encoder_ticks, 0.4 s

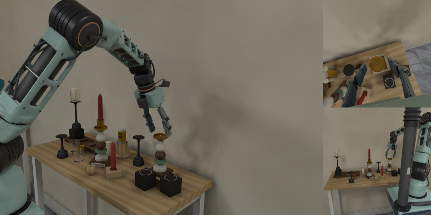R joints 48 32 64 100 -44 49 32, 609 -12 196, 38 -2 -93, -1 -100 1, 76. Torso joints 246. Base. Camera -158 -708 517, 73 65 -22, 67 -74 3
2595,2412,2776,3182,1546,2603,2413,76,246,0,0,2048

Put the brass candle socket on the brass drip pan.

2676,2348,2897,3257,1607,2626,2336,76,245,0,0,2048
